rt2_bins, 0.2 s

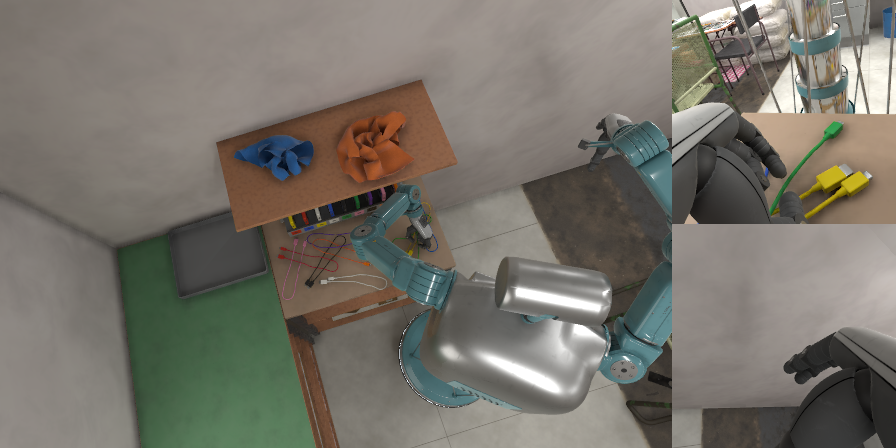R 472 -23 654, 0 0 -100, 100 0 0, 96, tips 15 -12 123, 21 106 124, 4 106 125. L 277 317 18, -41 9 -91, 21 98 0, 7, tips 17 -31 106, 18 -63 108, 6 -43 74. Base. Camera -225 274 1653, 27 21 -94, 39 -92 -9

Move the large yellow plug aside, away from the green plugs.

0 128 128 128 128 128 128 0 128 128 128 128 128 128 128 128 128 128 127 128 128 128 110 244 128 128 127 128 128 127 128 128 129 128 128 128
